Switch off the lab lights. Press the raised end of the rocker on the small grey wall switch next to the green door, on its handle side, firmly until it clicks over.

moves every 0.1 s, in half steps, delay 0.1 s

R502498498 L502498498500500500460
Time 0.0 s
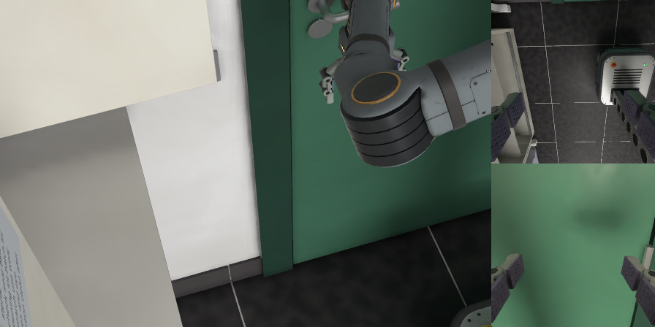C556 R683774517448507585585511551106e737726405 L533772469500600500596500527106e528690392

L493504503505498505460
L480512511510494512460
L464522518519490520460
L455528524524486527460
L446532527529486530460
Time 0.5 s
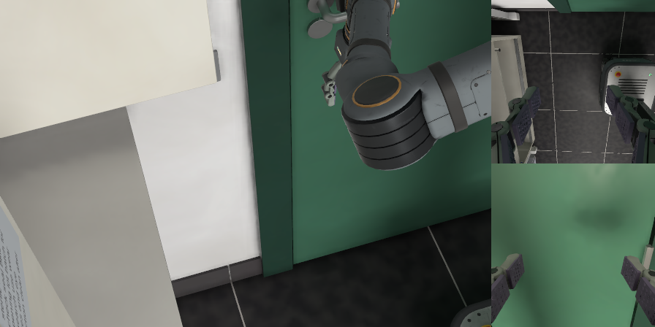C556 R683773517448507585585511551106e737726405 L529774471493600506595505530069e529690392

L444532529531484530460
L441530526533484530460
L443528524536484529468
L444526520536486529500
L444524520536486527500
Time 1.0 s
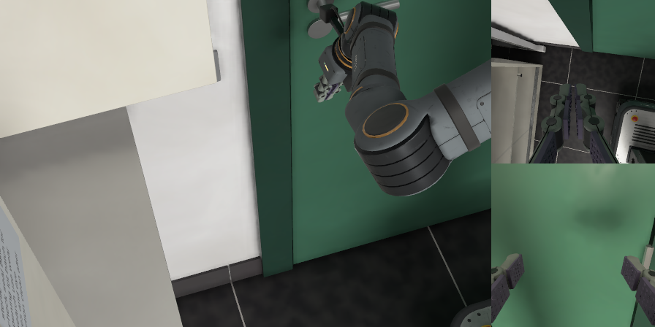C556 R683773517448507585585511551106e737726405 L516781477472592526589516543000e533698387

L444520516536486527500
L442518516538486527500
L443516514538486527500
L443516512538486527500
L443514512538486527500
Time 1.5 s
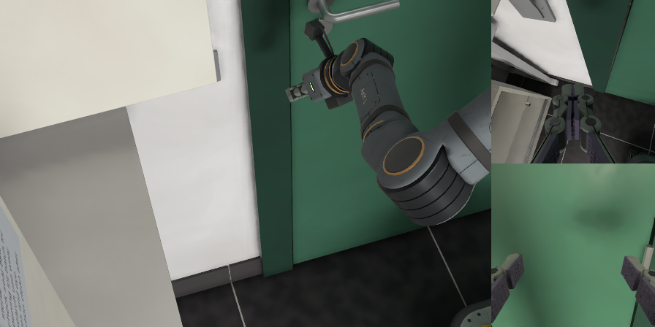C556 R683773517448507585585511551106e737726405 L504786481452576543581519556000e540708383

L441512512538486527500
L439512513538486527500
L434512515538486527500
L430514518536484527500
L425516521536484527500
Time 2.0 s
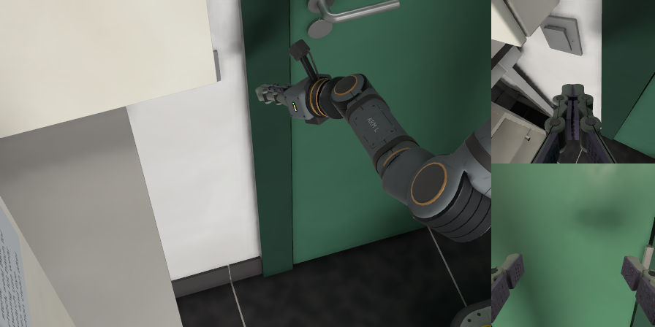C556 R684773517448507585585511551106e737726405 L489789484433550555570516570000e553723385

L418516526534482526500
L413516531534482526500
L415514532531482522500
L423512531525486517500
L445508525518490511500
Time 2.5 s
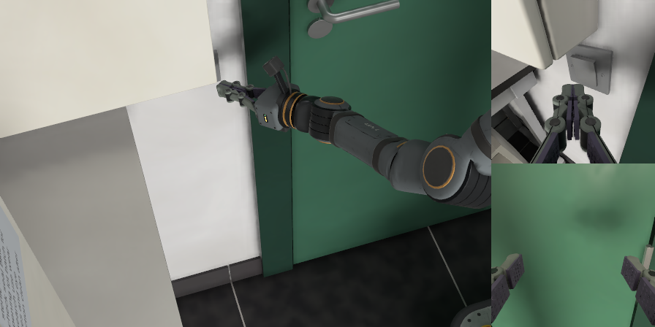C556 R683773517448507585585511551106e737726405 L472792490421526555559510580000e558733401

L469504515
L489500504
hold
hold
hold
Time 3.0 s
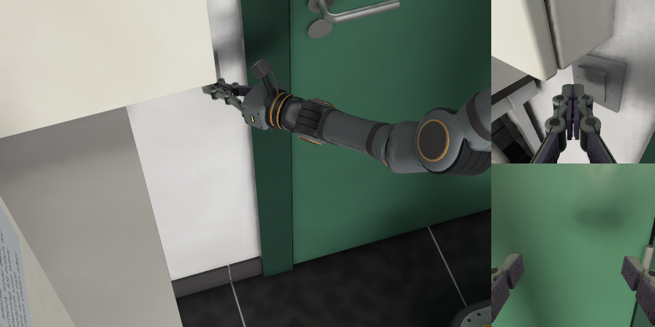C556 R684773517448507585585511551106e737726405 L467793492418520554556508582000e558734414

hold
hold
hold
L502494498
hold
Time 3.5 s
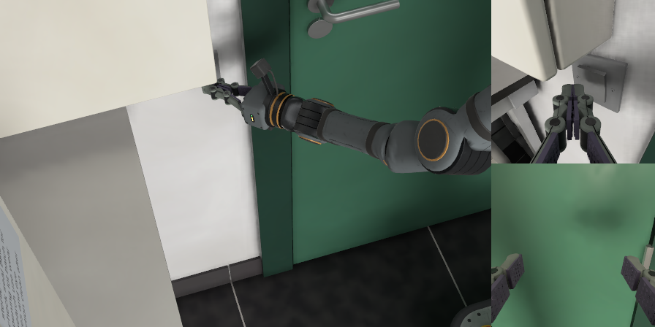C556 R683774518448507585585511551106e737726405 L467794492418520554556508582000e558734414

hold
hold
L502498498
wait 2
L500498502
L495500505
L492500509
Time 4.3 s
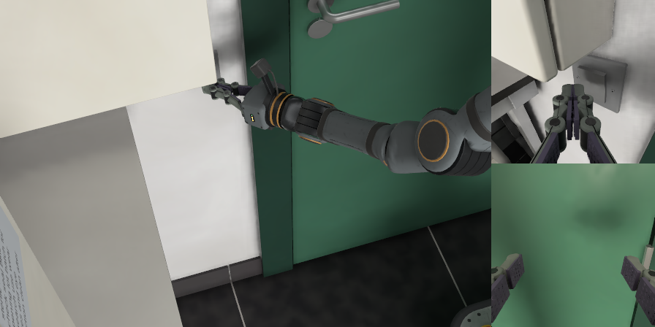C556 R683773517448507585585511551106e737726405 L467793492418520554556508582000e558734414

L492500509
L494500509
L494500509
L494502509
L494500511
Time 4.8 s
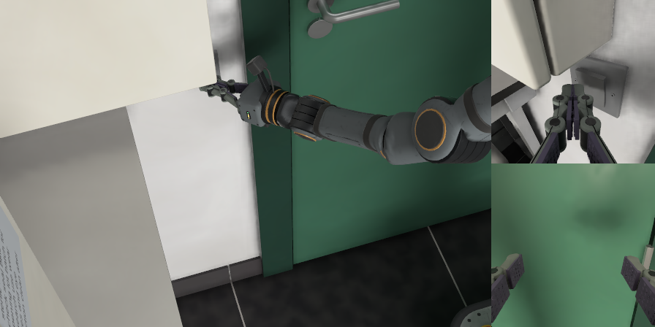C556 R683773517448507585585511551106e737726405 L465794495418520554556508582000e558733418

L494500511
L494500511
L494500511
L494500511
L496498511
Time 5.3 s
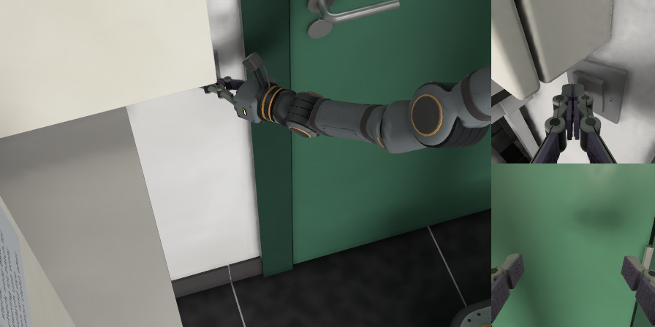C556 R683773517448507585585511551106e737726405 L463795497418520554556508582000e557732424

L498498512
L498496512
L498498512
L496498509
L496498509
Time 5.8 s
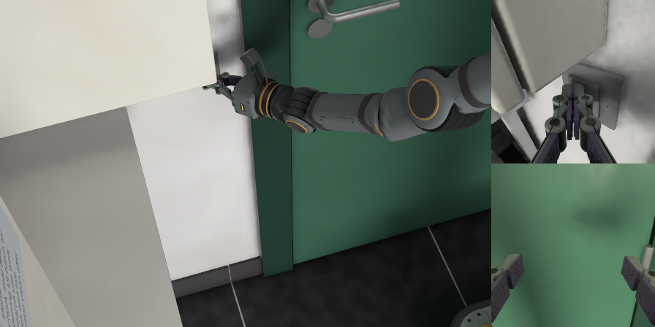C556 R683773517448507585585511551106e737726404 L462795500418520554556508582000e556730430

L496498509
L498496510e491470553
L500496510e491470549
L500498500e500500498
Le504512480
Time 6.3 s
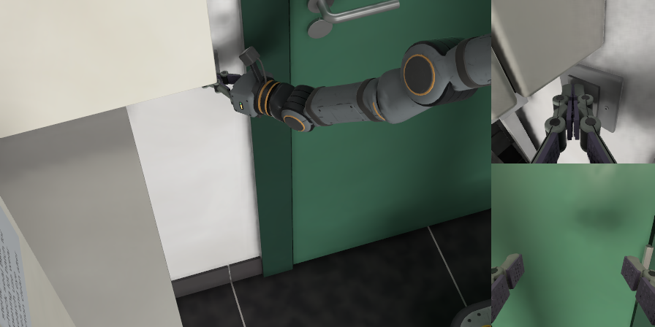C556 R684773517448507585585511551106e737726405 L462795501418520554556508582000e555725439

hold
L500498500
hold
hold
L512498488
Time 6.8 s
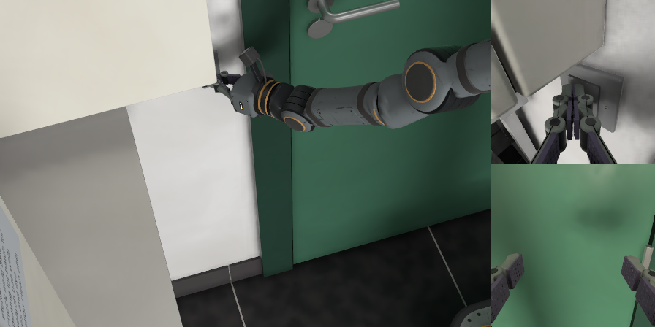C556 R684773517448507585585511551106e737726405 L462795501418520554556507582000e555727436

L527498476
L541498463500500500540
L563496442500502500540
L580494425502502502540
L592496417500502500540
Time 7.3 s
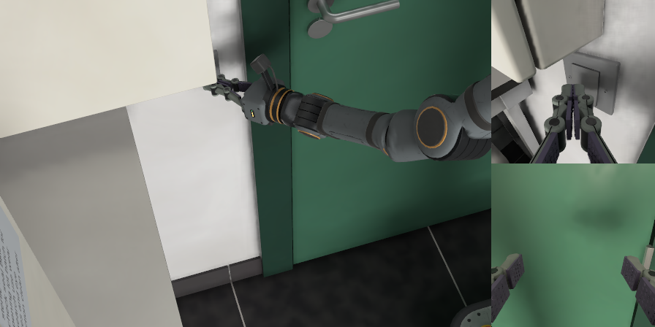C556 R683773517448507585585511551106e737726405 L468795494418520554556508582003e559733420

L587496422502500500540
L570496435500500502540
L551498452502500502540
L530498471502500502540
L515498486502500502540
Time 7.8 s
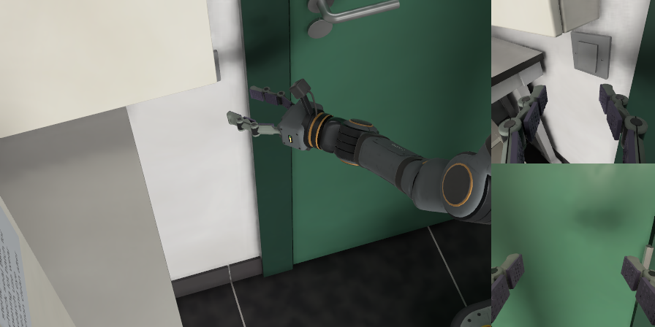C556 R684773517448507585585511551106e737726405 L484795480418521554556508582069e564735395

L505496495500500502530
hold
L500498500500500500500
L500498500
hold
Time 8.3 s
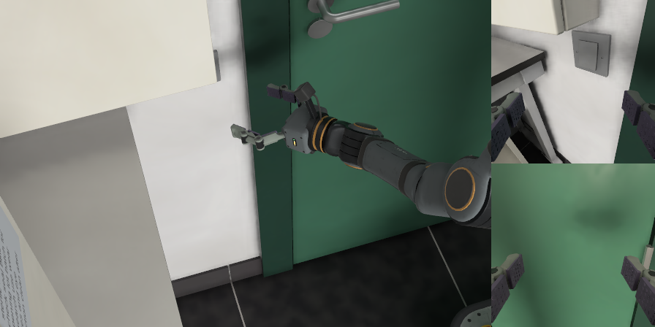C556 R683773517448507585585511551106e737726405 L484795480418520554556508582106e565735393

L502498498
hold
hold
hold
hold
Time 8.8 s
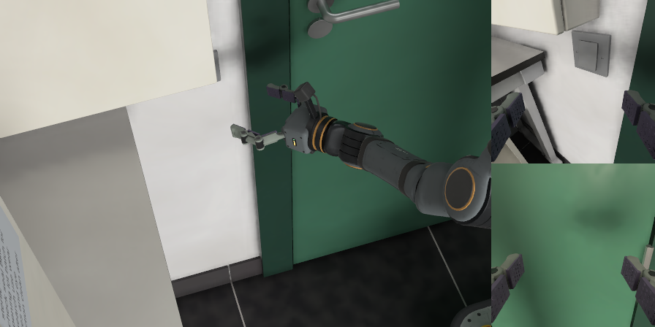C556 R684773517448507585585511551106e737726405 L484795479418520554556508582106e565735393

hold
hold
hold
hold
hold
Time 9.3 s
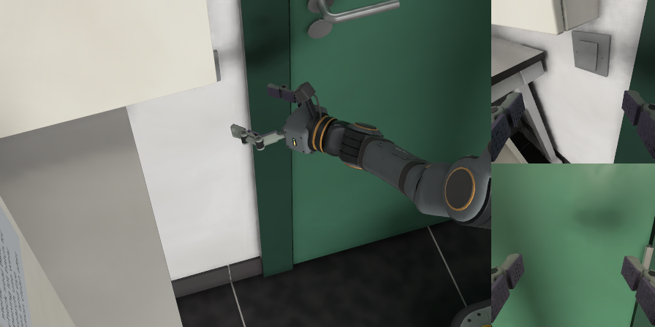C556 R684773517448507585585511551106e737726405 L484795479418520554556508582106e565735393

done
